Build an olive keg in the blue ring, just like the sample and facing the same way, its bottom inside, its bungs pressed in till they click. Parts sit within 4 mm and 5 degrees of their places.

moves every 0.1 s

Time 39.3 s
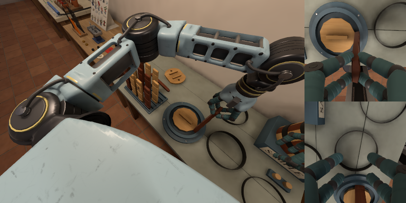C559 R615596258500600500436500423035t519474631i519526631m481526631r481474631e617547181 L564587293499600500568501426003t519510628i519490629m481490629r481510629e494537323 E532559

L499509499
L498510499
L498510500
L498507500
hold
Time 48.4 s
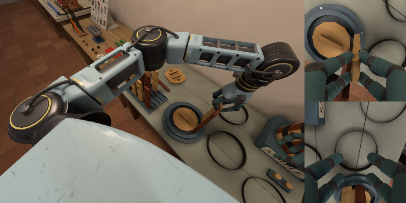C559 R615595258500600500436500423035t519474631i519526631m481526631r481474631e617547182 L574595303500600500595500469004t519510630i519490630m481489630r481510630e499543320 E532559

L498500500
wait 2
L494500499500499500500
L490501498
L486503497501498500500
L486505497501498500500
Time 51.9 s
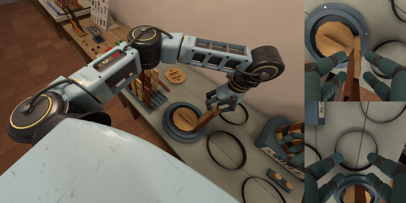C559 R615595258500600500436500423035t519474631i519526631m481526631r481474631e617547182 L570598304500600500595500470026t519521631i519479631m481479631r481521631e496544323 E532559

L473483531501524500500
L460492536500534500500
L451497539500540500500
L447499541500543500500
L445500541500544501500
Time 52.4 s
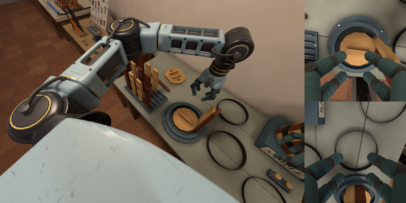C559 R615595258500600500436500423035t519474631i519526631m481526631r481474631e617547181 L555594319501600500571500430026t519521631i519479631m481479631r481521631e481542332 E532559

L445500541500545501500
L444500541500545501500
L444500542500546501500
L444500542500546501500
L444500542501546501500
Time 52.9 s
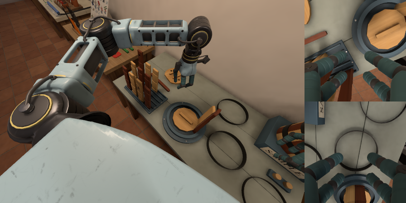C559 R615595258500600500436500423035t519474631i519526631m481526631r481474631e617547181 L534594336501600500518500402026t519521631i519479631m481479631r481521631e459544338 E532559

L444500542501545501500
L443500540501545500500
L442501536500545501500e450501494
L440503530500545501500e448500490
L439504525500545501500
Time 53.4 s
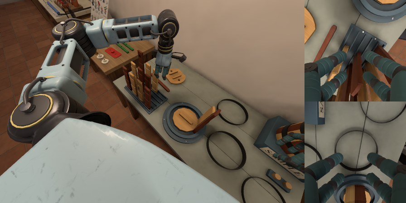C559 R615596258500600500436500423035t519474631i519526631m481526631r481474631e617547181 L512595350501600501459501409026t519521631i519479631m481479631r481521631e439546337 E532559

L443505519500541501500
L450504515500535501500
L462503510500526501500
L474502507500518501500
L485501503
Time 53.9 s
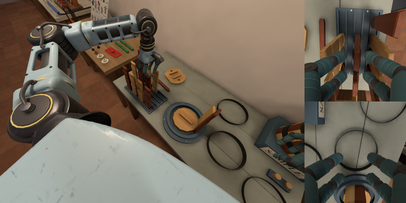C559 R615595258500600500436500423035t519474631i519526631m481526631r481474631e617547181 L496596356501600500427501432026t519521631i519479631m481479631r481521631e424546331 E532559

L493500501500505500500
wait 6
L500500499
hold
hold
L500506499500500501500
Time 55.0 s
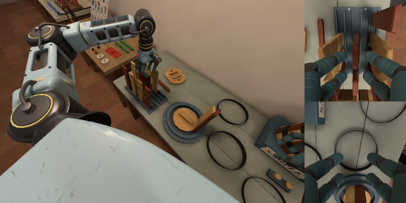C559 R615595258500600500436500423035t519474631i519526631m481526631r481474631e617547181 L495596356501600500425501434026t519521631i519479631m481479631r481521631e422546331 E532559

L500512499
L500518499
L500520499t500494500i500505500m500506500r500494500
L499518499500500500500t500489500m500511500
L499515499i500506500m500505500r500494500
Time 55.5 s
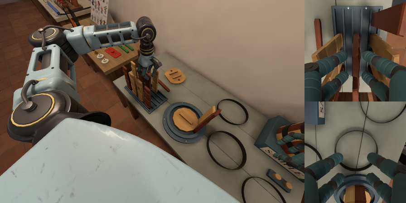C559 R615595258500600500436500423035t519474631i519526631m481526631r481474631e617547181 L495602356500600500425500434018t519516631i519482631m481483631r481517631e423548331 E532559

L499509499t500495500i500506500m500506500r500494500
Lt500498500i500505500r500495500
Lt500495498i500507497m500508497r500492497
Lt500486494i500520491m500521490r500480490
Lt499481490i500528484m500529483r500472483
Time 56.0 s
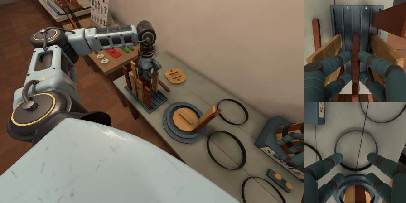C559 R615595258500600500436500423035t519474631i519526631m481526631r481474631e617547181 L495605356500600500425500434006t519510630i519488631m481489631r481511631e423549331 E532559

Lt499484492i500524487m500524487r500476487
L499492499t500487494i500521489m500521489r500479489
L500483499t500488494i500519490m500520489r500481490
L500471498500498500500t500489495i500518491m500519490r500482491
L502462495500494500500m500518491
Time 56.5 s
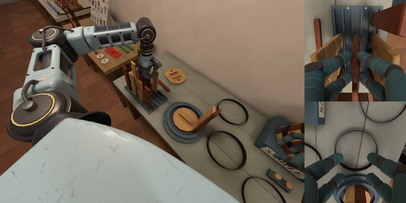C559 R615595258500600500436500423035t519474631i519526631m481526631r481474631e617547181 L495601356500600500425500434005t519509630i519488631m481489631r481511631e423548331 E532559

L506460487500483500500
L513464478500472500500r500483491
L523475473500463500500e517488507
L534486471500458500500
L542494473500455500500
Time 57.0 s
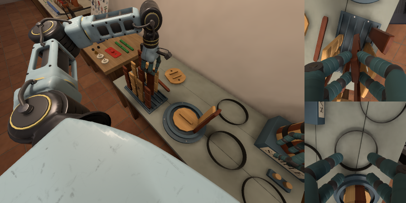C559 R615595258500600500436500423035t519474631i519526631m481526631r481474631e617547181 L502589349500600500452500412005t519509630i519488631m481490631r481511630e427544333 E532559

L547497476500454500500
L550499478500454500500
L550499479500454500500
L551500479500453499500
L551500479500453499500
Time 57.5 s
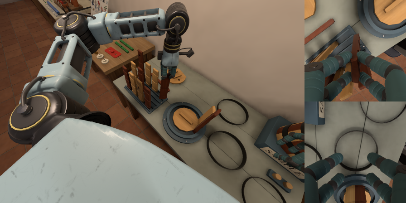C559 R615595258500600500436500423035t519474631i519526631m481526631r481474631e617547181 L520588340499600500512500401005t519509630i519488631m481490631r481511630e445542337 E532559

L551500479501453499500
L551500480501454499500
L551499480501454499500
L551499480501454499500
L550499480501453499500e550494489
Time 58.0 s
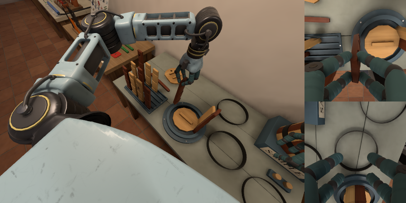C559 R615595258500600500436500423035t519474631i519526631m481526631r481474631e617547181 L541588332499600500567501426005t519509630i519488631m481490631r481511630e465540337 E532559

L550499480501453499500e551492485
L550499480501453499500
L550500480501454499500
L550499480501454498500
L548501479500456498500
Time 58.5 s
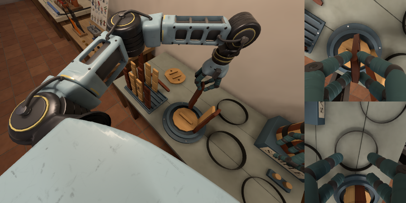C559 R615595258500600500436500423035t519474631i519526631m481526631r481474631e617547181 L560589325498600500598502479005t519509630i519488631m481490631r481511630e485538330 E532559

L541508477500462499500
L531517475500469499500
L520521477501479499500
L510520481501488499500
L504513488
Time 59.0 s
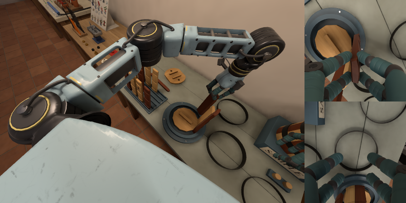C559 R615595258500600500436500423035t519474631i519526631m481526631r481474631e617547181 L573594316499600500598501519005t519509630i519488631m481490631r481511630e496541322 E532559

L500507493500498499500
hold
hold
hold
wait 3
L497499500
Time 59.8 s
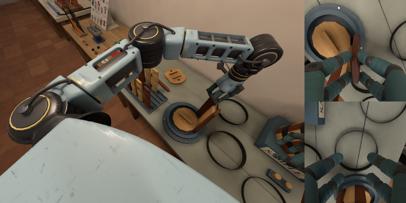C559 R615595258500600500436500423035t519474631i519526631m481526631r481474631e617547181 L573596314500600500598500520005t519509630i519488631m481490631r481511630e497541322 E532559

Lm500519490r500482491
hold
hold
hold
L495499497500502500500
L491499494500504501500
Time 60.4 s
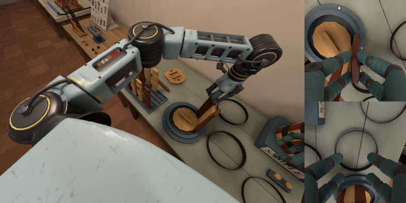C559 R615595258500600500436500423035t519474631i519526631m481526631r481474631e617547181 L573596314500600500598500519005t519509630i519488631m481490630r481511630e496541322 E532559

L490501491500504501500
L491504490500504501500
L494507493
L497508496
L499507498
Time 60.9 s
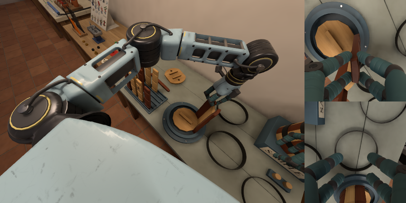C559 R615595258500600500436500423035t519474631i519526631m481526631r481474631e617547181 L570598312499600500599501516005t519509630i519488631m481490630r481511630e495542323 E532559

L500506499
L500507499
L499509500
L498510500
L498510500
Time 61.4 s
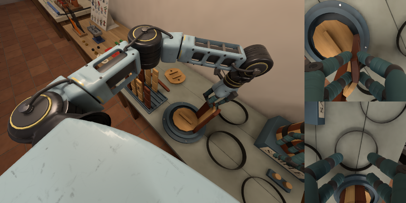C559 R615595258500600500436500423035t519474631i519526631m481526631r481474631e617547181 L571601312498600500599502515005t519509630i519488631m481490630r481511630e496544323 E532559

L498508500
hold
L498501499
Li500519490
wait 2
Lt500491496i500515493m500515493r500486494
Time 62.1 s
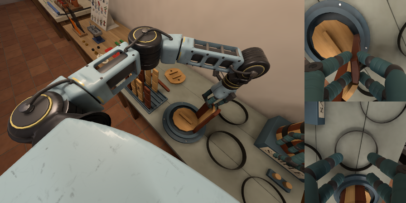C559 R615595258500600500436500423035t519474631i519526631m481526631r481474631e617547182 L571603312499600500599501515005t519509630i519488630m481490630r481511630e496544323 E532559

Lt500497499i500505498m500505498r500495498
Lt500501500i500499500m500499500r500501500
Lt500503500i500497500m500497500r500503500
Lt500505500i500495500m500495500r500505500
Lt500511500i500491500m500491500r500509500
Li500493500r500507500
Li500497500
